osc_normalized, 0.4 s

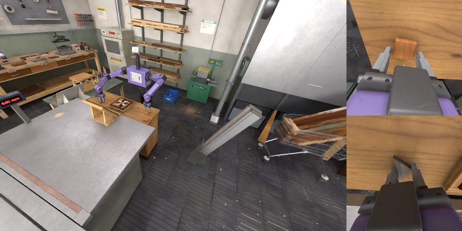R 589 -278 26, 0 0 -100, -28 96 0, 37. L 471 405 45, 0 0 -100, -12 -99 0, 66. Base. Camera 1637 1173 1115, -73 -24 -64, -39 92 10

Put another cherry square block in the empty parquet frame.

[0.000, 0.000, 0.000, 0.000, 0.000, 0.000, 0.42, -0.001, -0.001, -0.077, 0.000, 0.003, 0.004, -0.41, 0.000, 0.000, 0.000]
